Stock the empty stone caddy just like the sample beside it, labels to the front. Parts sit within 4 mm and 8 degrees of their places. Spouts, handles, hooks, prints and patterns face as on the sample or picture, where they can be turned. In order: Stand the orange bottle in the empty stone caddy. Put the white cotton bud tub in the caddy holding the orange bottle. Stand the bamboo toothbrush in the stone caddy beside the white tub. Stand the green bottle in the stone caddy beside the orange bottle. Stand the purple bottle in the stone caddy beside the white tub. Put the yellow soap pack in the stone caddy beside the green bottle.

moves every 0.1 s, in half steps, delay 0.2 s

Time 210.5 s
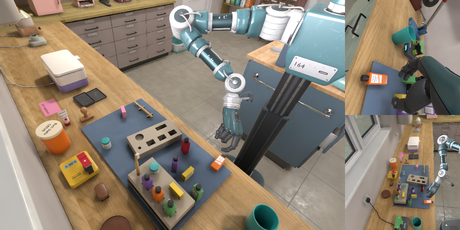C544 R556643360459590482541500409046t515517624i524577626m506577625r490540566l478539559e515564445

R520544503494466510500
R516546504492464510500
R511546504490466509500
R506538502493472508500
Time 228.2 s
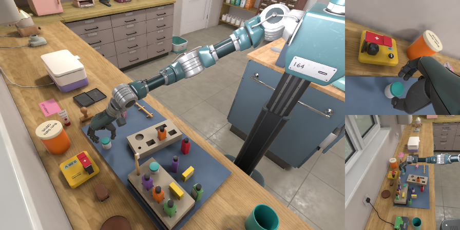C544 R439656374500600501402500478046t515516624i524577626m506577626r490540566l479539559e527599432

R504514501
R504512500
R504508500
R504506501
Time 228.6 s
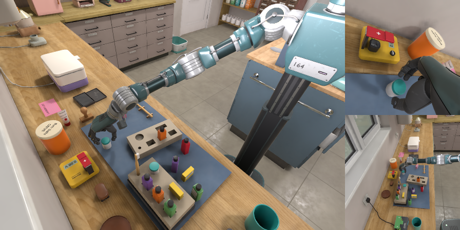C544 R439659374500600502402500478046t515516624i524577626m506577626r490540566l479539559e528600431

hold
hold
hold
Rt500505500i500494500m500495500
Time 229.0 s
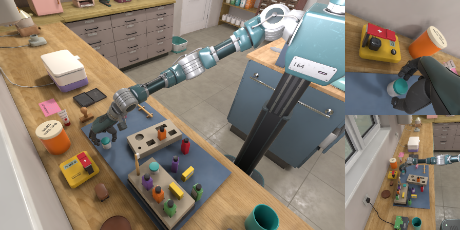C544 R439660374500600502402500478046t515516624i524577626m506577626r490540566l479539559e528600430

hold
Rt500505500i500493500m500495500
Rt500504500i500493500m500495500
Rt500504500i500493500m500495500
Rt500501500i500498500m500494500
